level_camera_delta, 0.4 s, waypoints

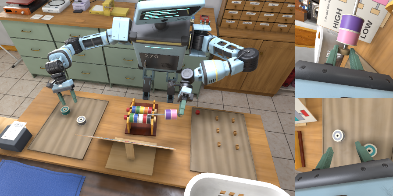R -451 824 745, 24 87 -43, -97 24 -6, 62. L 165 750 599, -23 39 -89, -3 91 41, 30. Base. Camera 955, 0 73 68, 100 0 0

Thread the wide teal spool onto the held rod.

R438543524489489527500 L500500500500500500470 B500500500
